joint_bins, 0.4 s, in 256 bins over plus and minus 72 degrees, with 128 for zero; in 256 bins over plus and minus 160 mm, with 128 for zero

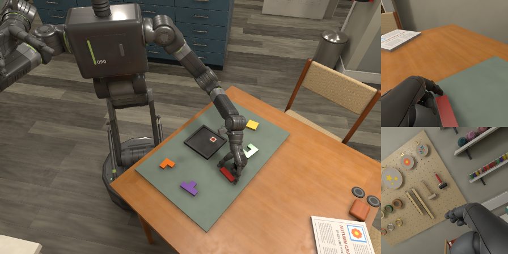R joints 87 35 -32 131 36 -105 120, 443 -133 1395, 71 64 -28, 70 -69 18, 96, tips 15 -12 123, 21 106 124, 4 106 125, -13 107 122, -28 104 102. L joints -1 36 9 85 56 -45 18, 468 424 764, 23 -48 -85, -90 -44 0, 65, tips 15 7 124, 15 -100 125, 6 -44 74, -10 -40 66, -21 -39 60. Torso joints 327. Base. Camera 1045 157 1751, -66 12 -74, 18 98 0

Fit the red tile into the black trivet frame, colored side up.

128 128 128 128 128 128 128 255 128 128 128 128 128 128 128 128 128 128 128 128 128 128 128 128 128 128 127 128 128 128 172 128 128 128 128 128 128 128 128 128 128 128 128 128 128 128 128 128 128 128
